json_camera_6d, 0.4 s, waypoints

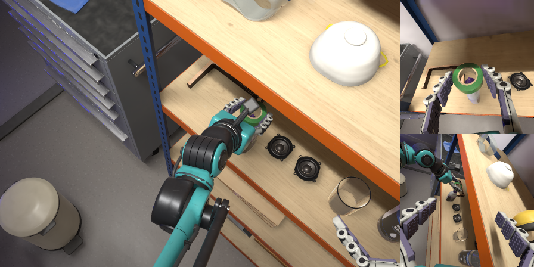R 251 91 556, -26 -51 82, 82 -56 -9, 116. L 121 -51 894, 44 -35 82, 84 50 -24, 60. Camera 1936, 0 -44 -90
{"right": {"position": [0.251, 0.091, 0.556], "rotation": [-0.503, -0.652, -0.567, 0.824, -0.561, -0.086], "gripper": 0.116}, "left": {"position": [0.121, -0.051, 0.894], "rotation": [0.323, -0.794, -0.515, 0.835, 0.495, -0.239], "gripper": 0.060}}

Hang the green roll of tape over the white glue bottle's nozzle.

{"right": {"position": [0.251, 0.090, 0.556], "rotation": [-0.504, -0.651, -0.568, 0.823, -0.561, -0.087], "gripper": 0.116}, "left": {"position": [0.124, -0.037, 0.932], "rotation": [0.323, -0.794, -0.515, 0.835, 0.495, -0.239], "gripper": 0.046}}
